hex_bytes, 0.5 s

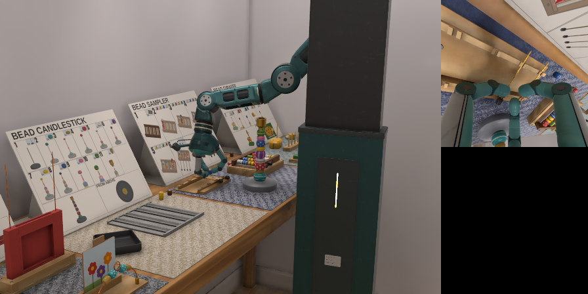R -34 524 1866, 15 95 29, 46 -32 83, 17, tips 0 -17 137, 14 8 137, -15 8 136. Base. Camera 560, 0 23 97, 100 -1 0

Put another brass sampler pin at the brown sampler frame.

7BA7AB88C800800800E1E800800800800800800800800800800800800
